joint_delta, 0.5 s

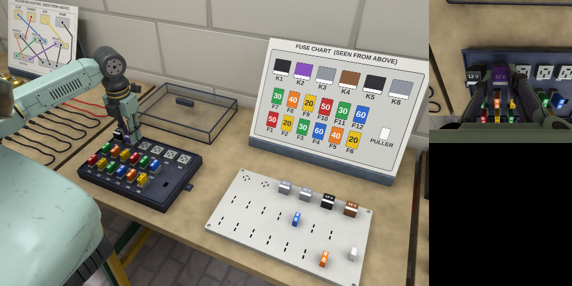R joints -85 105 76 109 71 98 -28, 621 211 54, 0 0 -100, 2 -100 0, 27. Torso joints 584. Base. Camera 80 -411 675, 65 39 -65, 47 -88 -5

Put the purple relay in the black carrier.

R499501499501499500500515 B500500500
